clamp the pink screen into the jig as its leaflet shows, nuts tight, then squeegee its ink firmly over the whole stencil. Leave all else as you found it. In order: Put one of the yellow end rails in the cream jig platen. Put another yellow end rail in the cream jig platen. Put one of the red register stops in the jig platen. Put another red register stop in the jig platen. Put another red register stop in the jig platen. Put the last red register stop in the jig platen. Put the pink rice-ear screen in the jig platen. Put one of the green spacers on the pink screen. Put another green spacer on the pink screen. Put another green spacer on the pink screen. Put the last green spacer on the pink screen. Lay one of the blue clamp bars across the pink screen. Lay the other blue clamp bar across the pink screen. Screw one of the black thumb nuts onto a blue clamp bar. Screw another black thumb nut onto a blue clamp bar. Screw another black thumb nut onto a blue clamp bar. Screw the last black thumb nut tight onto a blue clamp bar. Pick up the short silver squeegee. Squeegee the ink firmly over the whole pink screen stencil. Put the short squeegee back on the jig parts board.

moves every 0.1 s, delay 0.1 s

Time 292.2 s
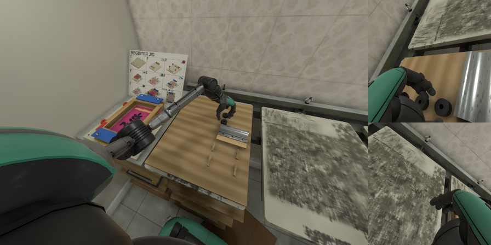C545 R625582266504600501553497585096t515488623i521606624m504606625r487607622l472604602e597588180 L545609367500600500404500472038t515480624i523427625m506427625r490460566l479461559e461579314 E530538

L503518500
L502512502
hold
hold
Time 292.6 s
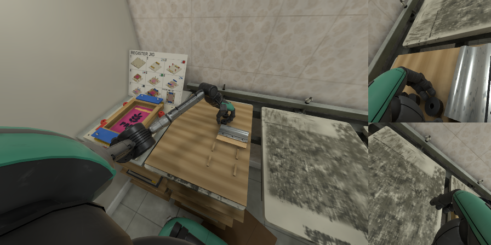C545 R625582266504600501553497585096t515488623i521606624m504606625r487607622l472604602e597588180 L546615366500600500404500472038t515480624i523427625m506427625r490460566l479461559e461581313 E530538

L502502501
Lt500497500i500502500m500503500
Lt500495500i500505500m500505500
Lm500505500
Lt500496500i500505500m500505500
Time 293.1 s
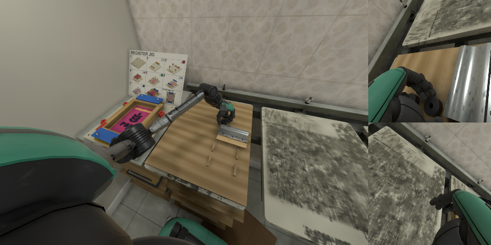C545 R625582266504600501553497585096t515488623i521606624m504606625r487607622l472604602e597588180 L546615366500600500404500472032t515477624i523430625m506430625r490460566l479461559e461581312 E530538

Lt500496500i500505500m500505500
Lt500496500i500505500m500505500
Lt500494499i500502500m500503499
Lt501479494i499508497m500509496r500500498l500499498
Lt503466487i498515495m500515493r500500497l500500497
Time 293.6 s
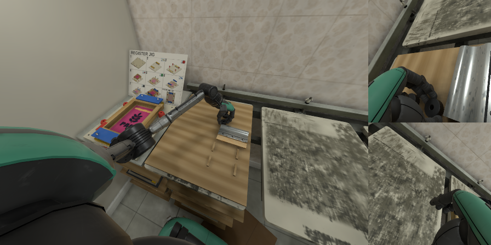C545 R625582266504600501553497585096t515488623i521606624m504606625r487607622l472604602e597588180 L546615366500600500404500472026t515475625i524434626m506434626r490460566l479461559e461581313 E530538

Lt504463484i498517494m500517492l501500497
L502500502t504463484i497519493m499519491r500500497l501500498
L502490502r500500497l501499498
L502477502l500500498
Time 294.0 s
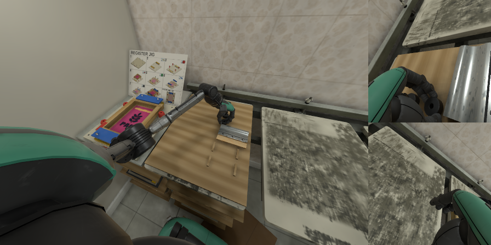C545 R625582266504600501553497585096t515488623i521606624m504606625r487607622l472604602e597588180 L546615366500600500404500472023t516472624i524435625m506434625r490460563l479461556e461581313 E530538

L501465501500499500500r500500497l500500498
L497459502500498500500
L483461504500491500500r500499497l500499498
L466469506499483501500
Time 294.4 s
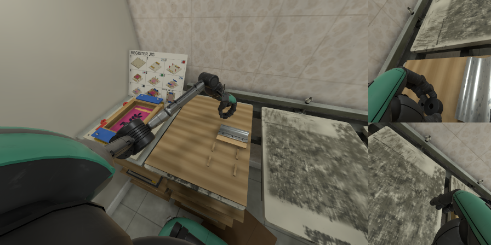C545 R625582266504600501553497585096t515488623i521606624m504606625r487607622l472604602e597588180 L545602366500600500404500471022t516472624i524435625m505435625r491460559l479461554e461577315 E530538

L450483507499476501500
L441495507499471501500r499499499l500499499
L437502506499469501500
L436503505500469500500
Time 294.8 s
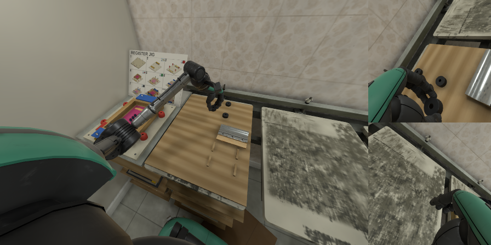C545 R625582266504600501553497585096t515488623i521606624m504606625r487607622l472604602e597588180 L526592368500600500418500443022t516472624i524435625m505435625r490459557l479459552e446577315 E530538

L436503504500470501500t503464484r500499499l500499499
L436503502499470501500
L437503500499470501500
L438503498499470501500
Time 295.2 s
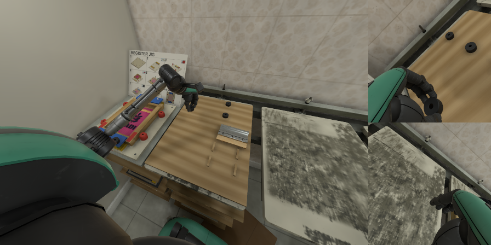C545 R625582266504600501553497585096t515488623i521606624m504606625r487607622l472604602e597588180 L499593370501600500449501414022t516472624i524435625m505435625r490458556l478458551e426578308 E530538

L438502495499471501500e450491461
L439501493499472501500e456495458
L439501490499473501500
L438501489499473502500
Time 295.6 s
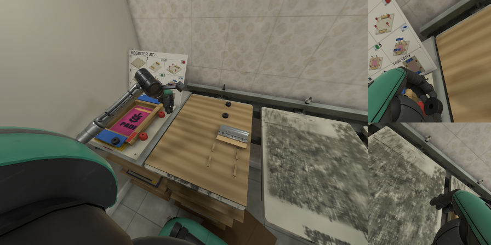C545 R625582266504600501553497585096t515488623i521606624m504606625r487607622l472604602e597588180 L473593368502600500487501401022t515472624i524435625m505435625r490458556l478458551e410575297 E530538

L436501487499473502500
L436502484499473502500
L437503482499474502500e492518447
L438502481498474502500e495516450
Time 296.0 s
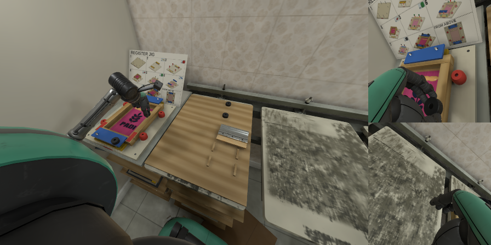C545 R625582266504600501553497585096t515488623i521606624m504606625r487607622l472604602e597588180 L447592363502600501524501403022t515472624i524435625m505435625r490458556l478458551e402577283 E530538

L438502480498474501500e499515453
L438503479499475501500e502515456
L438503478499475501500e503513459
L439502478499476502500e504510464
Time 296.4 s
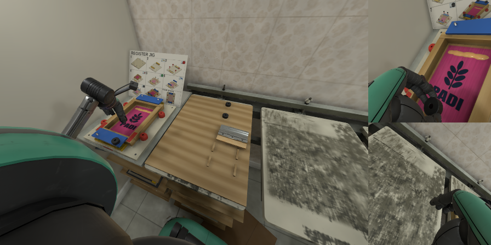C545 R625583267504600501553497585096t515488623i521606624m504606625r487607622l472604602e597588180 L421593356501600501556500417022t515472624i524435625m505435625r490458556l478458551e401582269 E530538

L442503478499477501500e504508468
L448506479499479501500
L464515485499485501500
L481521493499492501500
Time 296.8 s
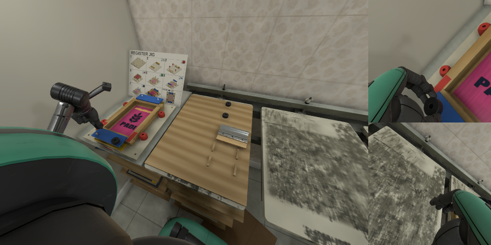C545 R625582266504600501553497585096t515488623i521606624m504606625r487607622l472604602e597588180 L397593347501600501579500439022t515472624i524435625m505435625r490458556l478458551e401585259 E530538

L494518498
L500508500499499501500
hold
hold
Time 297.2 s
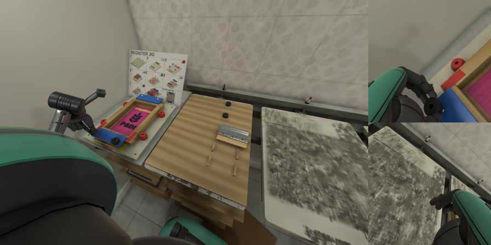C545 R625582266504600501553497585096t515488623i521606624m504606625r487607622l472604602e597588180 L391599345500600501583500444022t515472624i524435625m505435625r490458556l478458551e403586255 E530538

Lt502465485i497520493r500499499
hold
L502500501
hold
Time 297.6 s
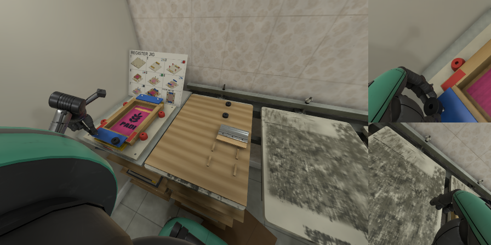C545 R625582266504600501553497585096t515488623i521606624m504606625r487607622l472604602e597588180 L391599345500600500583500444022t515472624i523435625m505435625r490457556l478458551e403586255 E530538

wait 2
L504501502
L505502504
L506504505
L505504504
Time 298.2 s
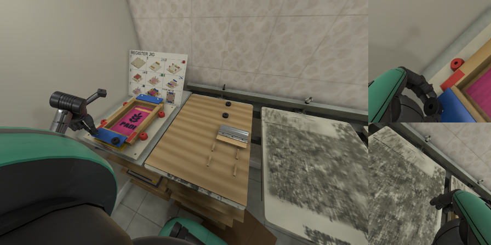C545 R625582266504600501553497585096t515488623i521606624m504606625r487607622l472604602e597588180 L391599345500600500583500445022t515472624i523435625m505435625r490457556l478458551e403586255 E530538

L504504502
L503504501
L503505501
L502505501
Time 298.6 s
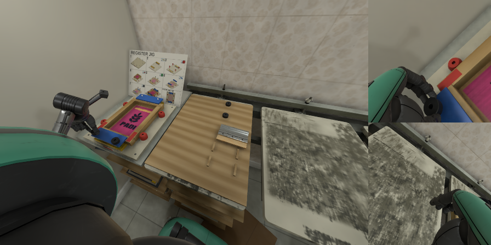C545 R625582266504600501553497585096t515488623i521606624m504606625r487607622l472604602e597588180 L392601346500600500583500444022t515472624i523435625m505435625r490457556l478458551e403587255 E530538

L502505501
L502505501
L503506502
R502502500500500500500 L502500500500500500500
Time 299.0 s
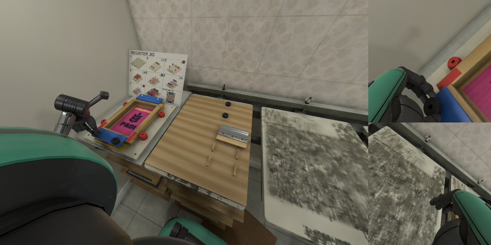C545 R625582266504600501553497585096t515488623i521606624m504606625r487607622l472604602e597588180 L392602346500600501583501444022t514472624i523435625m505435625r490457556l478458551e403587255 E530538

hold
hold
hold
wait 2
L502501501499522500500
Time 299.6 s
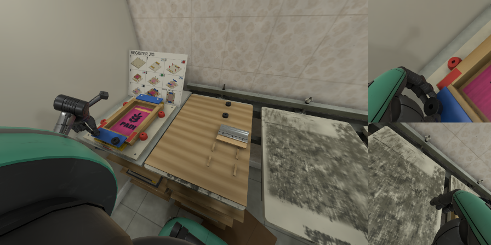C545 R625582266504600502553496585096t515488623i521606624m504606625r487607622l472604602e597588179 L392601346500600501583501445022t514472624i523435625m505435625r490457556l478458551e403587254 E530538

L502501500499545500500
L502501500500557500500
L502501500501554500500e493486474
L502499501501535500500
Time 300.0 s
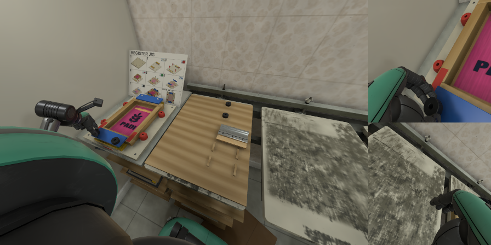C545 R625582266504600502553496585096t515488623i521606624m504606625r487607622l472604602e597588179 L392601346500600500547500412022t515472624i523435625m504435625r490457556l478458551e402585246 E530538

L502498501501515500500
hold
hold
hold
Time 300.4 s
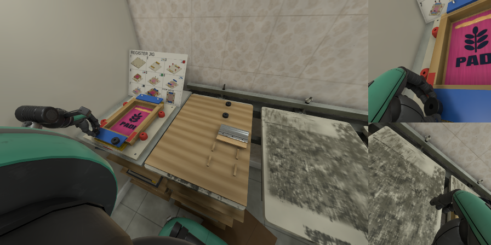C545 R625582266504600502553497585096t515488623i521606624m504606625r487607622l472604602e597588179 L392601345500600501518501402022t515472624i523435625m504435625r490457556l478458551e401582242 E530538

L493501503t501481494i499510497m501509497
L484502504t500499500i500501500m500501500
L478502500t499500500i500499500m500498500
L479503493t496498499i499498500m499494501
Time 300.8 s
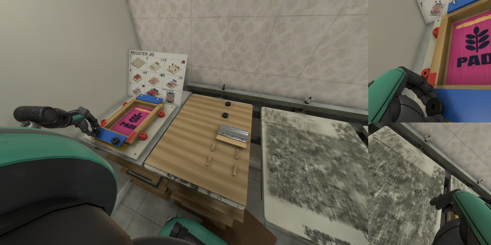C545 R624583266504600502553496585096t515488623i521606624m504606625r487607622l472604602e596588180 L389601346501600502518501402025t519476625i523435625m505438624r490457556l478458551e400582242 E530538

L501504489t499501499i500497500r500501501l500500501
L524501489t500501500m501498500r500502504l500502504
L541500499i501499500r500503505l500501503
L546501510r500501506l501502505
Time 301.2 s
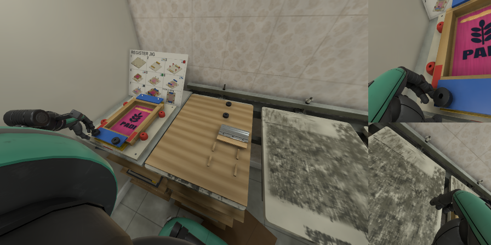C545 R625582266504600502553496585096t515488623i521606624m504606625r487607622l472604602e597588179 L388602342500600502519502402029t515475624i522429626m505433625r490458557l478459552e402583238 E530538

L533502518t500499500i501512498
L511502519i500505499m501510498r500500502
L483501513i500501500m501503500r500500502l500500502
L466501504r500500502
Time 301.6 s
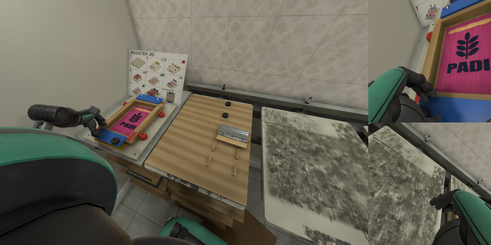C545 R625582266504600502553497585096t515488623i521606624m504606625r487607622l472604602e597588179 L398602348500600502518502402027t515474624i524434625m506432625r490459563l479461557e401583244 E530538

L464501491m500499500r500500502l500500502
L470501482t492496500
L493502482t491489499
L520502487t496495499
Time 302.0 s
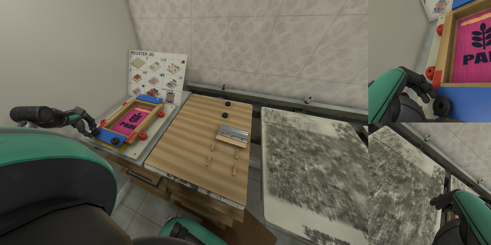C545 R625582266504600502553496585096t515488623i521606624m504606625r487607622l472604602e597588179 L385602346500600501518501402030t518478625i524433625m506433625r490460565l478461559e400582242 E530538

L540501499t498499500r500500501e503502496
L547501510t499500500
L534502518i500511498
L512502519i500504499m501509498
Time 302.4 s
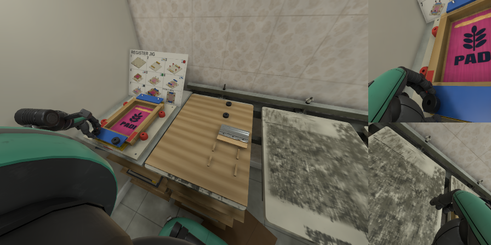C545 R625582266504600501553497585096t515488623i521606624m504606625r487607622l472604602e597588179 L396602344500600502519502402031t514474624i524430626m505425627r490460566l478461559e402583240 E530538

L483501513
L465501504i500499501m500501500
L463501491
L470501482t492496499m500499500
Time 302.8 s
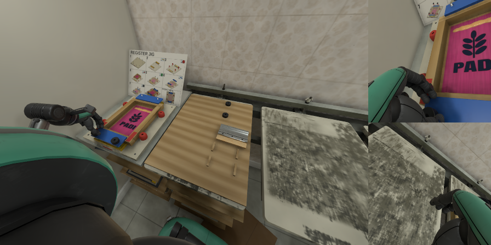C545 R625582266504600502553496585096t515488623i521606624m504606625r487607622l472604602e597588179 L392602349501600501518501402029t524478625i524433625m506433625r490460566l478461559e400582245 E530538

L493502482t491489499
L520502488t496495499
L539501499t498499500
L546501510
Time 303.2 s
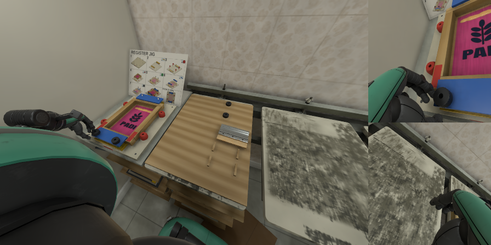C545 R625582266504600502553496585096t515488623i521606624m504606625r487607622l472604602e598588179 L388602342500600502519502402028t516473624i523429626m506432625r490460566l478461559e403583239 E530538

L534502517i500511498
L512501519m501509498
L483501514i500501500m500503500
L465502504
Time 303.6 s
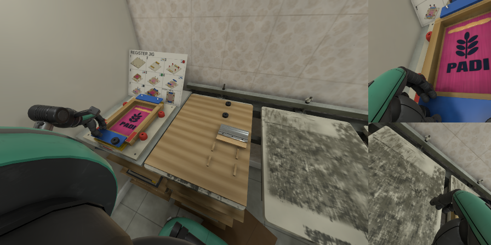C545 R625582266504600502553497585096t515488623i521606624m504606625r487607622l472604602e597588179 L398602348500600502518502402026t515474624i524434625m506432625r490460566l478461559e401584244 E530538

L464502490i500499500
L470501481t492496500m500499500
L493502482t488489499
L520502488t496496499e505500486
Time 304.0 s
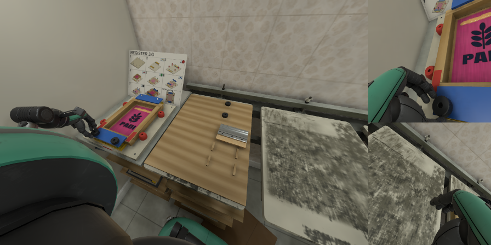C545 R625582266504600502553496585096t515488623i521606624m504606625r487607622l472604602e597588179 L385602345500600501518501402029t518477625i524433625m506433625r490460566l478461559e401583242 E530538

L539501500t498499499e503501496
L546501510t500501500
L534502517i501511499
L512501519m501509498
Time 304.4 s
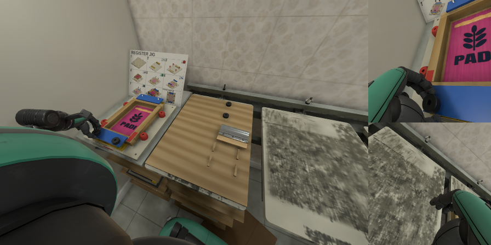C545 R625582266504600502553496585096t515488623i521606624m504606625r487607622l472604602e597588179 L396602344500600502519502402031t514473624i524429626m506425627r490460566l478461559e403584240 E530538

L483501514i500501500m500503499
L465501504m500501500
L463501490
L470501482t492495499i500499500
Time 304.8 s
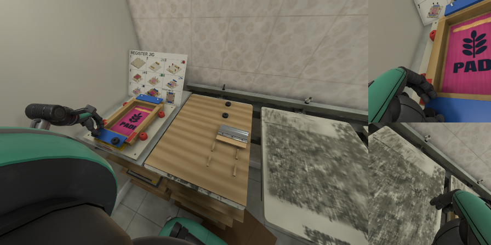C545 R625583266504600502553496585096t515488623i521606624m504606625r487607622l472604602e597588179 L392602349501600501518501402030t525478625i524433625m506433625r490460566l478461559e400583245 E530538

L494502482t488488498
L521502487t496495499
L539501499t499499500
L546501511t501501500i500505499
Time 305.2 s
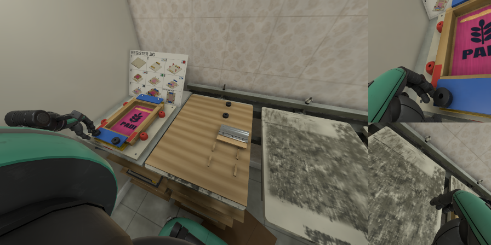C545 R625582266504600502553496585096t515488623i521606624m504606625r487607622l472604602e598588179 L388602342500600502519502402027t514473624i523428626m506433625r490460566l478461559e403584239 E530538

L534502518i500512498
L512502519i500505499m501509498
L483501513i500501500m500502499
L465501503i500499501
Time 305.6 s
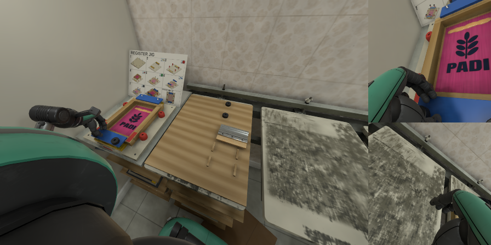C545 R625583266504600502553497585096t515488623i521606624m504606625r487607622l472604602e597588179 L398602348500600502518501402025t515474624i524434625m506433625r490460566l478461559e402585244 E530538

L463501490m500499500
L470501482t492496500i500499500
L493502482t488489499
L520502488t495495500
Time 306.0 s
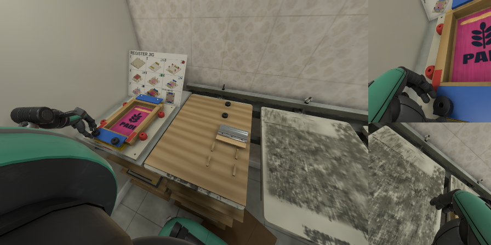C545 R625583266504600502553496585096t515488623i521606624m504606625r487607622l472604602e596588179 L385602346500600501518501402030t518477625i524433626m506433625r490460566l478461559e401584243 E530538

L540501500t498499500
L546501511t500501500
L534502517t501501500i500511499e494499515
L511501519m500508498
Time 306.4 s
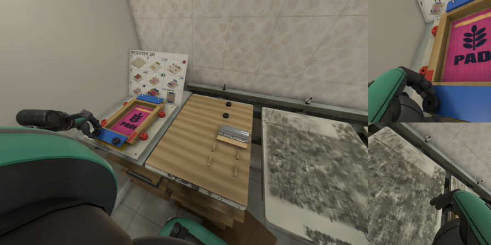C545 R625582266504600501553496585096t515488623i521606624m504606625r487607622l472604602e597588179 L396603344500600502519502402031t514473624i524430626m506425627r490460566l478461559e404585241 E530538

L483501513i500501500
L465501504m500501500
L464502490i500499500
L470502482t492496499
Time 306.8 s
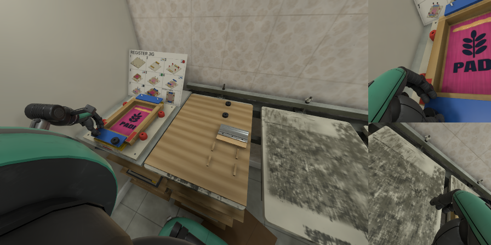C545 R625582266504600502553497585096t515488623i521606624m504606625r487607622l472604602e597588179 L392602349501600501518501402029t525478625i524433625m506433625r490460566l478461559e401583245 E530538

L493502482t488489498
L520502487
L540501499t498499500
L546501510
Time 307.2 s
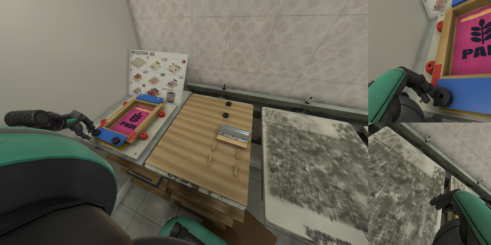C545 R625582266504600502553496585096t515488623i521606624m504606625r487607622l472604602e598588179 L388602342500600502519502402027t515473624i523429626m506433625r490460566l478461559e404584239 E530538

L534502518i500512498
L512502519t501500500i500505499m501509498
L483501513i500501500m500503499
L467501505i500499500m499500500
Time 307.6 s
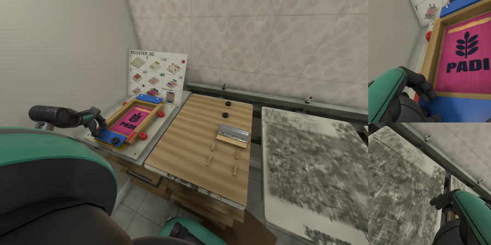C545 R625582266504600502553497585096t515488623i521606624m504606625r487607622l472604602e597588179 L398602348500600501518501402025t515474624i524434625m507433625r490460566l478461559e402585244 E530538

L473501500m500499500
Lt492497500i500499500
Lt486490499
Lt487485498
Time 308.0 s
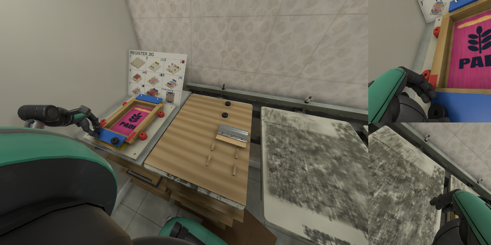C545 R624582266504600502553496585096t515488623i521606624m504606625r487607622l472604602e596588180 L389602349501600501518501402037t524485625i524433625m506433625r490460566l478461559e401584246 E530538

Lt490483497
Lt494482497
L503500503t499483497
L502500501t504486498
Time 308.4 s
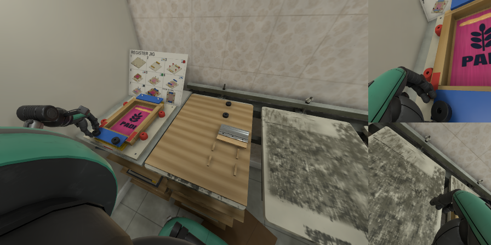C545 R625582266504600502553496585096t515488623i521606624m504606625r487607622l472604602e597588179 L388603348500600501518501402029t508477624i524433625m507433625r490460566l478461559e401584245 E530538

L494500493t506489498
L488500485t508491498
L501500482t507497499
L522501486t503507502
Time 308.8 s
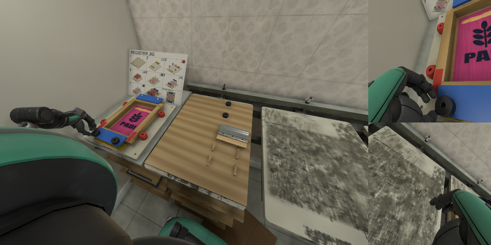C545 R625582266504600502553496585096t515488623i521606624m504606625r487607622l472604602e597588179 L385603345500600502518501402017t512464622i524433625m507433625r490460566l478461559e402584242 E530538

L539501499t501509502
L546502511t500508502
L536502519i501512499
L517501520i500508499m501508499
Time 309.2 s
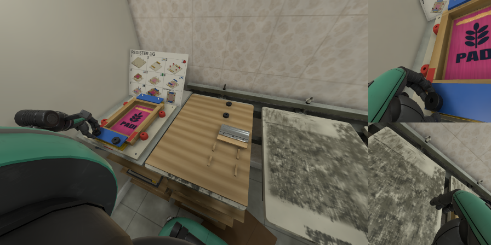C545 R625582266505600502553496585096t515488623i521606624m504606625r487607622l472604602e598588179 L395603344500600502520502402031t515472624i524427626m505425627r490460566l478461559e405586240 E530538

L485501514i500502500m500504500e492493511
L465501504i500499500m500501500
L462501490
L469501482t492497500m500499500
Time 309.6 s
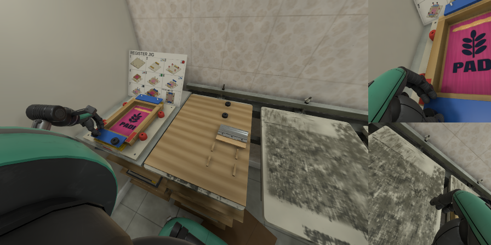C545 R625583266504600502553496585096t515488623i521606624m504606625r487607622l472604602e596588179 L392603349501600501518501402028t525477625i523434625m506433626r490460566l478461559e401584246 E530538

L486502487t484493500
L509503498t491494499
L522501505t497498499
L524500505t499500500
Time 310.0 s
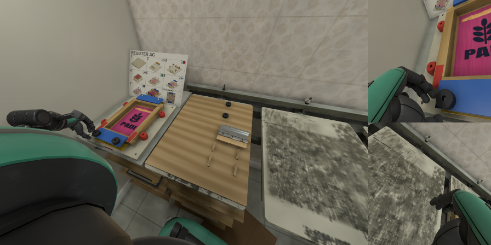C545 R625582266504600502553496585096t515488623i521606624m504606625r487607622l472604602e597588179 L386603345501600502518502402026t515474625i523433625m506433625r490460566l478461559e403584242 E530538

L517500504t501501500
hold
Lt503498500
hold
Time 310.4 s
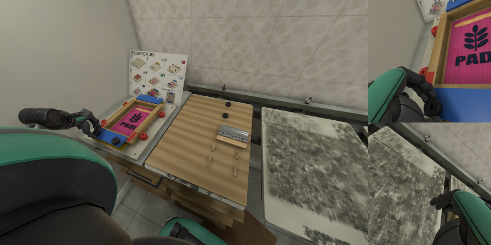C545 R625583266504600502553496585096t515488623i521606624m504606625r487607622l472604602e597588179 L392603346500600501518501402028t513476625i523432625m506432626r490460566l478461559e403585242 E530538

L503501501i500503500m500503500
Lt501498500i500505500m500505500
Li500505500m500506500
Lt502484496i499506498m500506497r500500499
Lt504470490i498511496m499512494r500500497l501500498
Lt506459482i498517493m499517491
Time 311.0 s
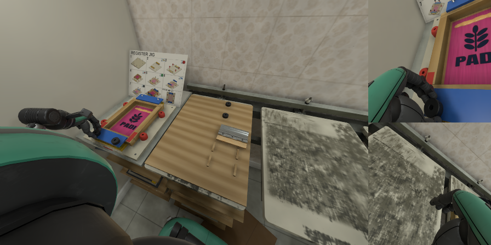C545 R625583266504600502553496585096t515488623i521606624m504606625r487607622l472604602e597588179 L392603346500600502518502402026t514476625i524435626m506435626r490460566l478461559e403585242 E530538

L503500501499501500500t506461484r500500497l501500497
L502500501499508500500t507462484i498518494m500518492r500500497
L503500501500515500500i497517494r500500497l500500498
L503500501500519500500r500500497l500500498
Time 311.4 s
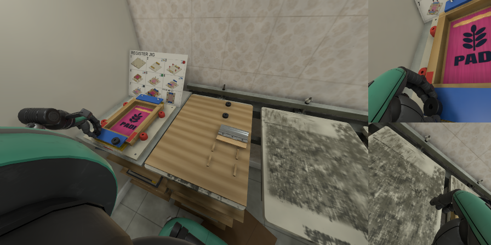C545 R625583266504600502553496585096t515488623i521606624m504606625r487607622l472604602e597588179 L392603346501600501514501401023t514473624i525436625m506435625r490460562l479460556e403584242 E530538

L504500501500520500500
L504500501500521500500t502462483i497518493r500499497l500499498
L505500501500521500500
L505500501500521501500t497463483i497519493m499516492l500499498
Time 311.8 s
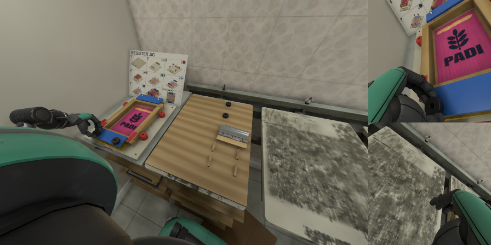C545 R625582266504600502553496585096t515488623i521606624m504606625r487607622l472604602e597588179 L391603346501600501488501401022t520473624i524435625m506436625r491460559l479460554e401582243 E530538

L506500501500520500500r499499498l500499498
L506500501500516500500
L505500501500511500500t494463484r499499499l500499499
L505500501499509500500
